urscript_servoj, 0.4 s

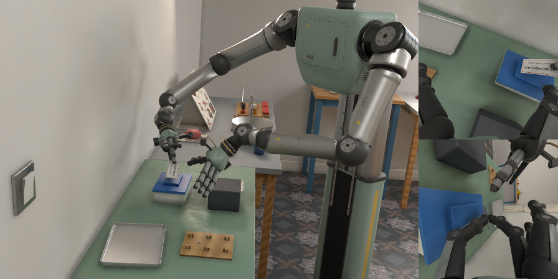R joints 37 54 -62 68 -40 44 32, 555 -257 125, 25 88 -41, 26 34 90, 0, tips 0 -8 144, 23 78 145, 0 4 146, -23 78 145. L joints 29 13 -72 91 11 -58 141, 564 -105 115, 68 -28 -68, -32 -94 7, 126, tips 0 102 125, 23 -102 129, 0 -102 129, -23 -102 129. Torso joints 932. Base. Camera 1340 1226 754, -51 -81 -31, -85 52 5
servoj([0.6434, 0.9474, -1.0798, 1.1814, -0.6969, 0.7704, 0.5522]) # right
rq_move(255) # right
set_thumb([0.000, -0.008, 0.144]) # right
set_index([0.023, 0.078, 0.145]) # right
set_middle([0.000, 0.004, 0.146]) # right
set_ring([-0.023, 0.078, 0.145]) # right
servoj([0.5093, 0.2279, -1.2593, 1.5959, 0.1905, -1.0131, 2.4549]) # left
rq_move(0) # left
set_thumb([0.000, 0.102, 0.125]) # left
set_index([0.023, -0.102, 0.129]) # left
set_middle([0.000, -0.102, 0.129]) # left
set_ring([-0.023, -0.102, 0.129]) # left
set_torso([0.932])
set_base([0.000, 0.000, 0.0000])

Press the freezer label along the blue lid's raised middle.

servoj([0.6434, 0.9412, -1.0841, 1.1710, -0.6949, 0.7711, 0.5479]) # right
set_thumb([0.000, 0.000, 0.140]) # right
set_middle([0.000, -0.015, 0.135]) # right
servoj([0.4994, 0.2175, -1.2721, 1.5480, 0.2104, -0.9702, 2.4486]) # left
set_thumb([0.000, 0.103, 0.125]) # left
set_base([0.000, 0.000, -0.0001])
